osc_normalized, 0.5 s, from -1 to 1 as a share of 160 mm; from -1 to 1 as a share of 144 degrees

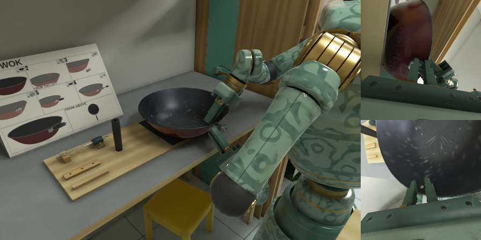R 373 153 107, 35 39 -85, 1 -91 -42, 20. L 345 175 73, 80 -21 56, -50 27 82, 12. Base. Camera 24 830 537, 49 -71 -50, -82 -57 1

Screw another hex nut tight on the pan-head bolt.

[0.002, 0.001, -0.003, 0.000, 0.000, 0.000, 0.64, 0.015, -0.012, 0.006, 0.000, 0.000, 0.000, 0.78, 0.000, 0.000, 0.000]
